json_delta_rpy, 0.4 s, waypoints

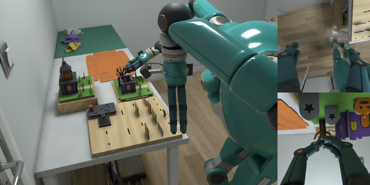R 518 -452 76, 87 26 -41, -28 96 1, 0, tips 0 -10 145, 12 8 147, -12 8 147. L 329 308 272, 0 0 -100, 0 -100 0, 126, tips 0 75 145, 12 -74 147, -12 -74 147. Base. Camera 392 857 631, 4 -88 -48, -100 -1 -7

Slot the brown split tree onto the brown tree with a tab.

{"right": {"position": {"x": 0.1, "y": -0.2, "z": -0.9}, "rotation": {"roll": 0.0, "pitch": 0.1, "yaw": 0.0}, "grip": 0.08, "thumb": {"thumb_x": 0.0, "thumb_y": -5.1, "thumb_z": 0.2}, "index": {"index_x": 0.0, "index_y": 6.0, "index_z": 0.1}, "middle": {"middle_x": 0.0, "middle_y": 6.2, "middle_z": 0.2}}, "left": {"position": {"x": 0.2, "y": -0.1, "z": -0.1}}, "base": {"forward": -0.1, "left": -0.2, "turn_left": 0.0}}
